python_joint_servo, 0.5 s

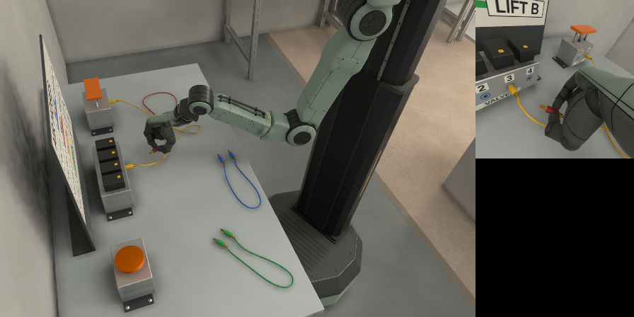R joints 36 9 110 -15 -84 52, 521 -349 57, 31 8 -95, 10 -99 -5, 0, tips 23 42 129, 25 67 131, 8 54 75, -14 52 67. Torso joints 670. Base. Camera 995 446 1013, -50 -46 -74, -72 69 5
arm.servo_j([0.627, 0.162, 1.922, -0.259, -1.466, 0.900])
arm.gripper.move(0.000)
arm.move_thumb(0.023, 0.042, 0.129)
arm.move_index(0.025, 0.067, 0.131)
arm.move_middle(0.008, 0.054, 0.075)
arm.move_ring(-0.014, 0.052, 0.067)
torso.move(0.670)
base.move(0.000, 0.000, 0.000)

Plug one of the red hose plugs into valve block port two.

arm.servo_j([0.337, 0.274, 1.726, -0.640, -1.688, 1.540])
arm.move_thumb(0.025, 0.052, 0.123)
arm.move_index(0.027, 0.056, 0.125)
arm.move_middle(0.008, 0.053, 0.076)
